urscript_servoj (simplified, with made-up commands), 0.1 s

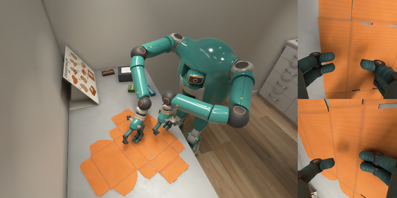R joints 110 28 -108 74 69 -43 -96, 654 16 25, 56 14 -82, -82 -2 -57, 44, tips 0 -32 130, 12 29 131, -12 31 131. L joints 92 47 -73 103 78 -85 -105, 484 84 48, 14 0 -99, 99 -2 14, 45, tips 0 32 129, 12 -30 131, -12 -30 131. Torso joints 454. Base. Camera 943 461 831, -50 -54 -68, -74 67 2
right: servoj([1.9276, 0.4905, -1.8853, 1.2864, 1.2088, -0.7456, -1.6825])
right: rq_move(166)
right: set_thumb([0.000, -0.032, 0.130])
right: set_index([0.012, 0.029, 0.131])
right: set_middle([-0.012, 0.031, 0.131])
left: servoj([1.6007, 0.8274, -1.2758, 1.8055, 1.3600, -1.4787, -1.8359])
left: rq_move(164)
left: set_thumb([0.000, 0.032, 0.129])
left: set_index([0.012, -0.030, 0.131])
left: set_middle([-0.012, -0.030, 0.131])
set_torso([0.454])
set_base([0.000, 0.000, 0.0000])

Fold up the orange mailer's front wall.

right: servoj([1.9109, 0.4832, -1.9065, 1.3031, 1.1264, -0.7321, -1.5997])
right: rq_move(145)
right: set_index([0.012, 0.051, 0.134])
left: servoj([1.5925, 0.8432, -1.2754, 1.8674, 1.3493, -1.4840, -1.7912])
left: set_index([0.012, -0.030, 0.130])
set_torso([0.453])
set_base([0.000, 0.000, -0.0001])
